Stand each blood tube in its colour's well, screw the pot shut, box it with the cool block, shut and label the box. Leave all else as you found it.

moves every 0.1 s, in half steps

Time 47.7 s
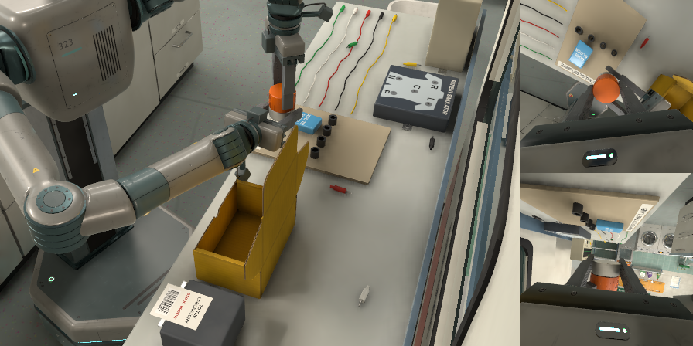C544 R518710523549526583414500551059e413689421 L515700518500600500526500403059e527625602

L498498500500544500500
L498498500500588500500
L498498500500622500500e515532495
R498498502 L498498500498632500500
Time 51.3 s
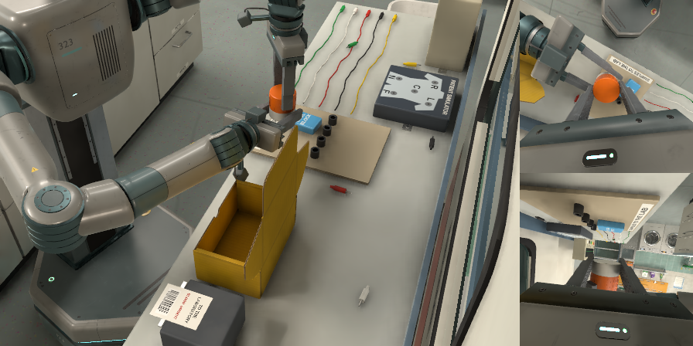C544 R518710523551525582415499553058e413689420 L515700518499600500477500597059e535646599

L496496499500508500500
L496496499500512500500
L496498501500512500500
L496498501
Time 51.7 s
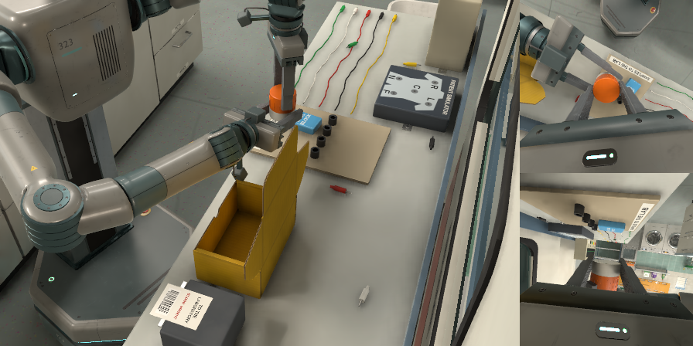C544 R518710523553525581416500555058e413688420 L515700518499600500480500598059e535646599

hold
hold
R496498501500494500525
hold
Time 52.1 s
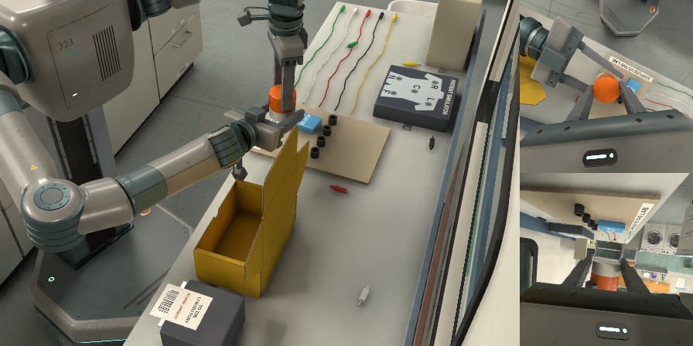C544 R518710523552525581416500554081e413687420 L515700518499600500482500598059e536646599

L496498499500506500500
hold
R494496497 L498496500
R484486479
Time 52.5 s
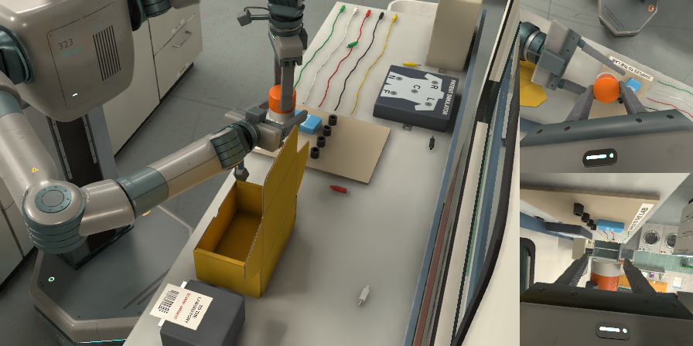C544 R518710523551525582415500553083e413689420 L515700518499600500483500599059e536646599

R468474455
R451462428
R436454406
R429456393501496504500
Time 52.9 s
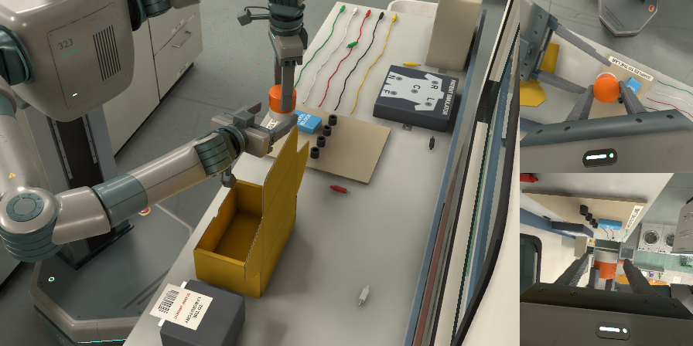C544 R510704511551526582415500553083e404687415 L515700518499600500483500599059e536646599

R421462389502492509500 L493498495500498498500
R419472389503490515500e413496463 L479498472500482498500e496486467
R418480387503488517500e418494468 L462496442500464500500e492478435
R416482386505488519500e424490473 L441494412500448500500e484470401
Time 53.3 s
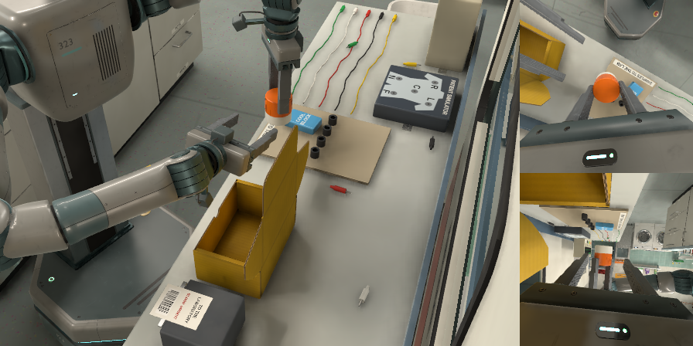C544 R497700493545528585413492548083e389686408 L511700512499600500472500596059e535644595

R414482384505486519500e431492479 L429496391500438500500e478470382
R414482384505486519500e436490482 L421496381498434500500e468468368
R416482386505486519500e444486485 L420494377498430500500e460468366
R420478387505486519500e454482487 L420494377498430500500e452470367
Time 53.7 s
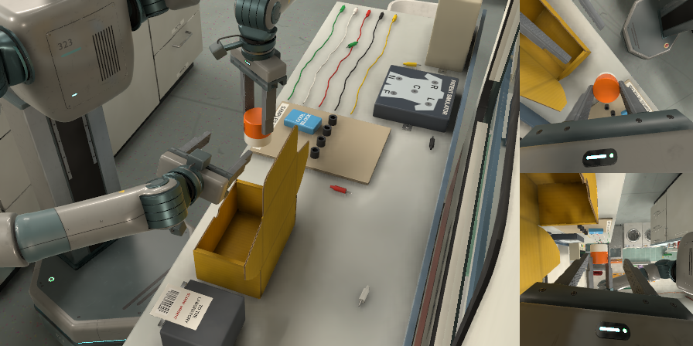C544 R484697473535530589411481542083e377684404 L499700493500600500438500579059e530638575

R424476388501488518489e461472491 L422494377498430500500e446476368
R430476385479496525500 L422496377498430500500e439478370
R437478382454506530478 L423496382498432500500e432480375
R444476379432514534500 L429496393498436500500e431482389
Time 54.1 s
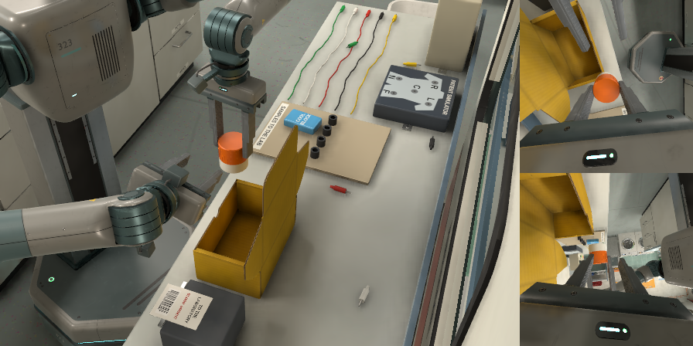C544 R472694454529546584414475543060e369675402 L486699472500600500413500549059e520634553

R446476378422518536487 L438496411498442500500
R449472374418520537500 L460496444498458500500
R449468370416520537488 L481496472
R452464369416520537500
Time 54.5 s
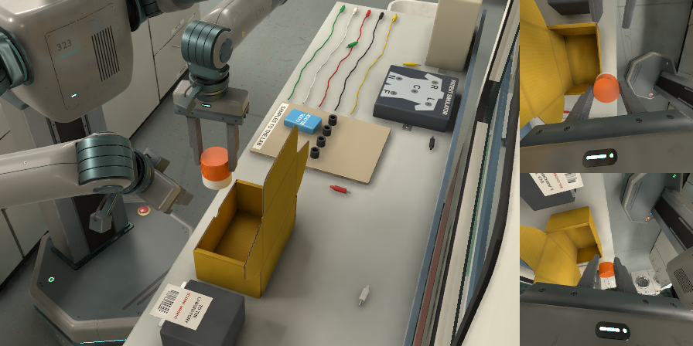C544 R463690433523582552424482562035e365654403 L480699462500600500404500528059e512632542

R452460369416520537491
R452460379422518534500e518402532
R457462396434516528500
R470474431455510520500
